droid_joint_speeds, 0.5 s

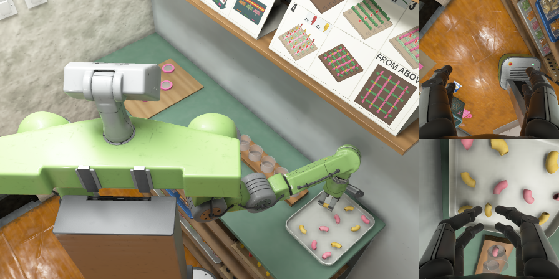R joints 69 -8 68 43 134 129 -80, 237 -613 56, 0 0 -100, -82 58 0, 22, tips 19 -19 146, 18 19 146, -18 19 146, -18 -19 146. L joints 36 -37 60 91 64 -153 118, 316 369 67, 0 0 -100, 0 -100 0, 126, tips 18 74 147, 18 -74 147, -18 -74 147, -18 74 147. Torso joints 733. Base. Camera -518 -216 1333, 63 3 -78, 2 -100 -1

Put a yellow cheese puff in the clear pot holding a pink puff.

[0.00, 0.04, -0.18, 0.03, 0.11, -0.18, 0.11, 0.83, 0.000, 0.000, 0.000, 0.000, 0.000, 0.000, 0.000, 0.000, 0.000, 0.000, 0.000, 0.000, 0.00, 0.00, 0.00, 0.00, 0.00, 0.00, 0.00, 0.00, 0.000, 0.000, 0.000, 0.000, 0.000, 0.000, 0.000, 0.000, 0.000, 0.000, 0.000, 0.000, 0.000, 0.000, 0.000, 0.000]
